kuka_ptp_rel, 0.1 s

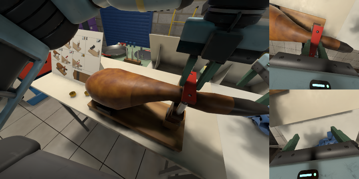R joints 139 52 -88 94 -79 104 -36, 530 -315 140, -1 0 -100, 98 -18 0, 110. L joints 151 0 -82 81 117 -101 74, 418 -72 233, 1 0 -100, -20 -98 -1, 25. Torso joints 323. Base. Head 14 45. Camera 220 20 376, 69 17 -70, 25 -97 0

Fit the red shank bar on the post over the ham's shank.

R: PTP_REL {A1 0.01, A2 0.03, A3 0.01, A4 0.05, A5 0.01, A6 0.01, A7 0.03}
L: PTP_REL {A1 -0.53, A2 0.19, A3 -0.23, A4 1.02, A5 -0.38, A6 0.60, A7 0.56}
L: GRIP(19.1)
